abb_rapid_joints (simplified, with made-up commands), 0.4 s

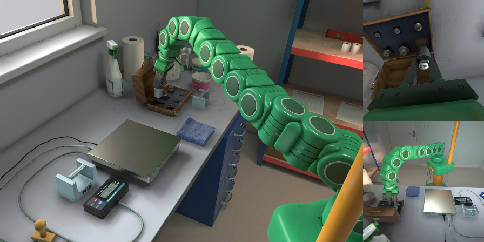R joints -60 26 18 0 2 30 -37, 777 503 125, 13 23 -96, -87 49 0, 28. Camera -461 562 783, 82 -11 -57, -10 -99 6
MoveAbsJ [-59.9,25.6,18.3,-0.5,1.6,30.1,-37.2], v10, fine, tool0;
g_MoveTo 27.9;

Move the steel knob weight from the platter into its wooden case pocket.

MoveAbsJ [-60.7,25.9,18.9,-0.9,2.0,30.3,-37.5], v10, fine, tool0;
g_MoveTo 0.2;
